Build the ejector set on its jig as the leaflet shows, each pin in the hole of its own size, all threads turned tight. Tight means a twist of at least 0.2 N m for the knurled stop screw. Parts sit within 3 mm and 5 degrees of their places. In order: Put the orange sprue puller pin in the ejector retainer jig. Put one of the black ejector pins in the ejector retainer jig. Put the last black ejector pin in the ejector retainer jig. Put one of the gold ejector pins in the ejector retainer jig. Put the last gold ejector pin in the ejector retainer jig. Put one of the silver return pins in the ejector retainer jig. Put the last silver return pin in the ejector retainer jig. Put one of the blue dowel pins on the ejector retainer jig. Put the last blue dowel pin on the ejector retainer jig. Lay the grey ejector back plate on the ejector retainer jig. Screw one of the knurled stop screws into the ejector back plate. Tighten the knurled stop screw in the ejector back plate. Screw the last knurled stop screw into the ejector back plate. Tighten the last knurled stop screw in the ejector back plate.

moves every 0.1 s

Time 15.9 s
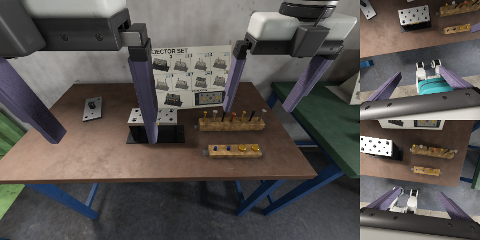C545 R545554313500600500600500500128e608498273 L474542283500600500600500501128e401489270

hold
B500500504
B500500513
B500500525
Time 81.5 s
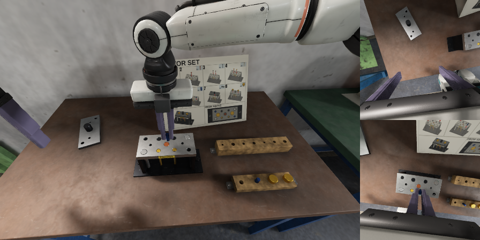C545 R492585317501600499600499507010e562506295 L407567297500600500600500501128e366527241

R454502516e453511501
R460504514
R470507511
R482510508
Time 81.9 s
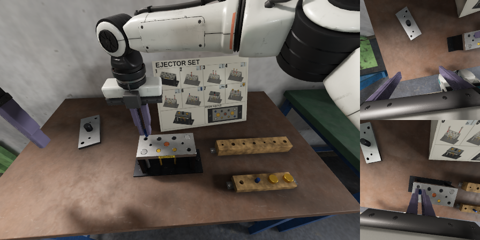C545 R474587323501600499600499507010e543511295 L407567297500600500600500501128e366527241

R493511505
R499509502
hold
hold
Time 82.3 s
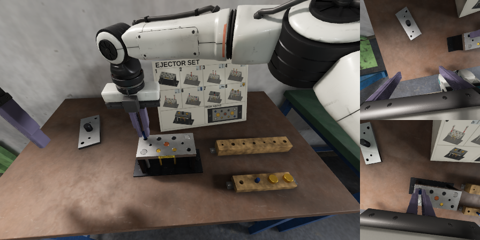C545 R472591324500600500600500507010e541514296 L407567297500600500600500501128e366527241

hold
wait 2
R499505501
R499511501
R499512501
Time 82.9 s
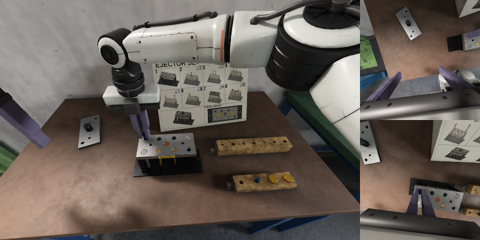C545 R472593324500600500600500507010e541515296 L407567297500600500600500501128e366527241

R500509500
R500505501
hold
hold
R499500501500500500520
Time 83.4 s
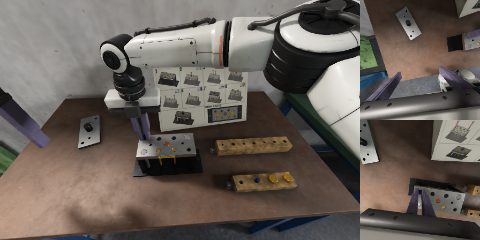C545 R472595324500600500600500507010e541516296 L407567297500600500600500501128e366527241

hold
hold
hold
hold
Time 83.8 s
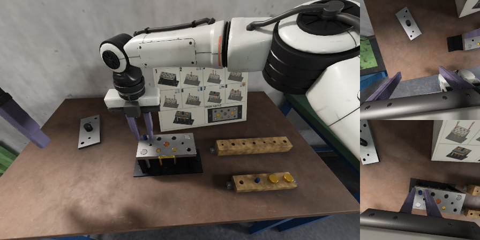C545 R472595324500600500600500507030e540517296 L407567297500600500600500501128e366527241

hold
R501498500
R503489499
R508481498e510486498
R523483494e525482500
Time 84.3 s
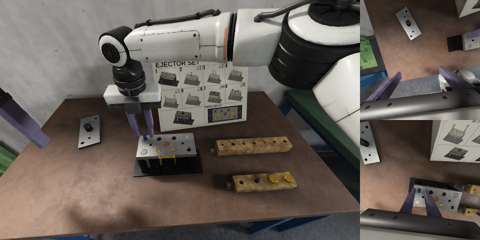C545 R473591324500600500600500507030e542514296 L407567297500600500600500501128e366527241

R538491489e542484502
R548497487e550486501
R550499486e552489498
R551501485e550492495
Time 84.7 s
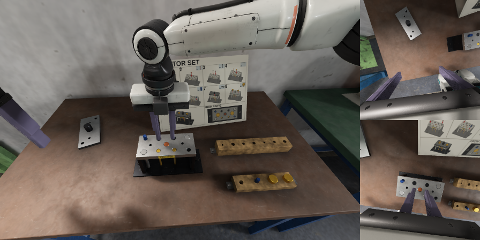C545 R490588319500600501600500507030e563507296 L407567297500600500600500501128e366527241

R551502486e550493491
R552502486e549495488
R551502485e549497485
R551506486
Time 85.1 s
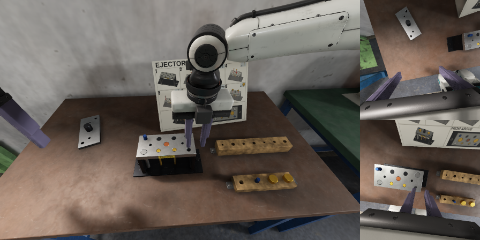C545 R515589312499600501600501507030e585505291 L407567297500600500600500501128e366527241

R550510486
R549515486
R548519487e541511478
R547521487e539512476
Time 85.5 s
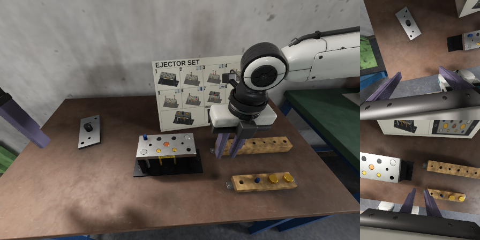C545 R534594307500600500600500507030e605509282 L407567297500600500600500501128e366527241

R546521488e537515474
R545523488e536518472
R543524488e532519471
R536522490e525517475
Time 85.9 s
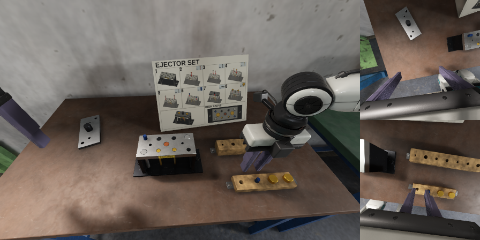C545 R557605301499600500600500507030e622517269 L407567297500600500600500501128e366527241

R527521492e519519481
R516524495e511521491
R508526498
R503521500
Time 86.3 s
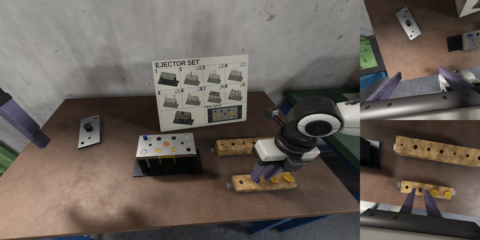C545 R565616299500600500600500507030e627525264 L407567297500600500600500501128e366527241

R500514500
R500507500
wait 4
R500500500500500500470
hold
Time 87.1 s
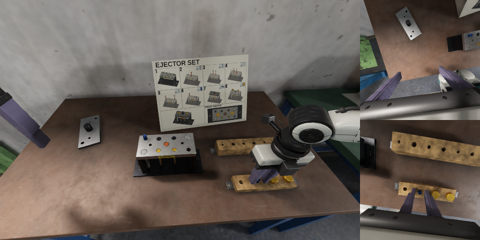C545 R565620299500600500600500507030e627526265 L407567297500600500600500501128e366527241

hold
hold
hold
hold
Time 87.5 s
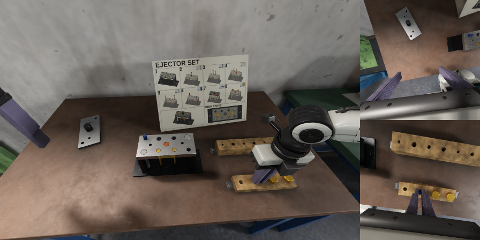C545 R565620299500600500600500507010e627526265 L407567297500600500600500501128e366527241

R500493500
R500481500
R495469501
R486460503e494481504
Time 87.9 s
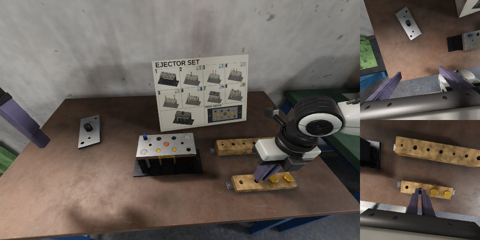C545 R564612299500600500600500507010e627524264 L407567297500600500600500501128e366527241

R478457506e487476512
R472459508e482475517
R468463508
R463468510
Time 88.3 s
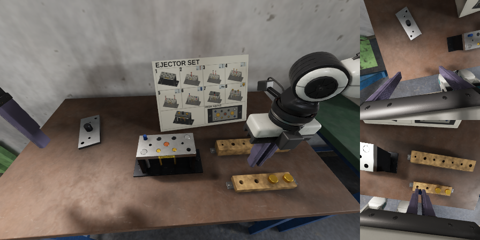C545 R552594302501600500600499507010e619513271 L407567297500600500600500501128e366527241

R459475511
R455483512
R452491512e460487526
R451497513e457490525
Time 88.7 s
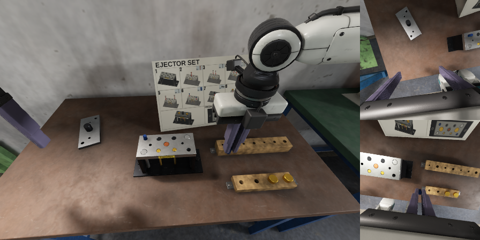C545 R536586306501600499600499507010e602506283 L407567297500600500600500501128e366527241

R452500513e456495523
R453501512e457499520
R460503511e464501515
R469507508e473504511
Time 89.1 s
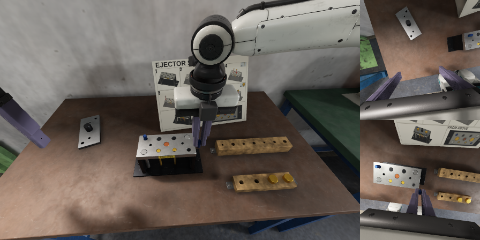C545 R515586312501600499600499507010e583505292 L407567297500600500600500501128e366527241

R481510505e484505507
R493511503e495504503
R499509501
hold
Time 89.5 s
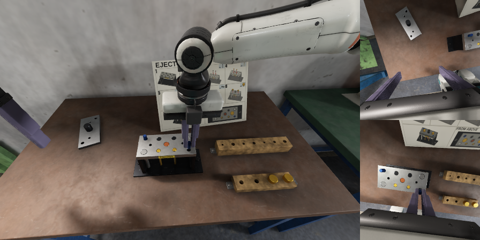C545 R508590313500600500600500507010e578507294 L407568297500600500600500501128e366527241

hold
hold
hold
hold
R501505500
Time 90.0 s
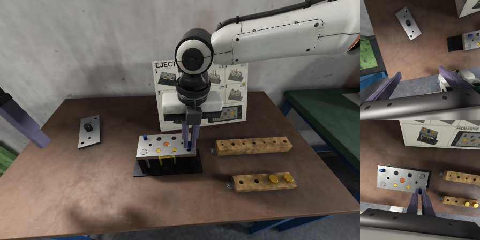C545 R508591313500600500600500507010e578507294 L407567297500600500600500501128e366527241

R501511500
R500512500
R500509500
R500505500
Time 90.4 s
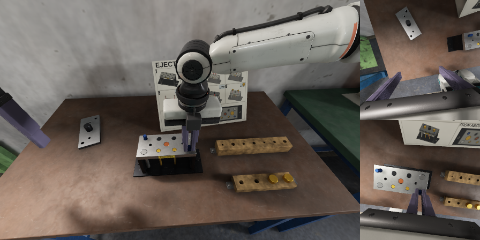C545 R508595313500600500600500507010e578509295 L407567297500600500600500501128e366527241

hold
hold
R500500500500500500532
hold
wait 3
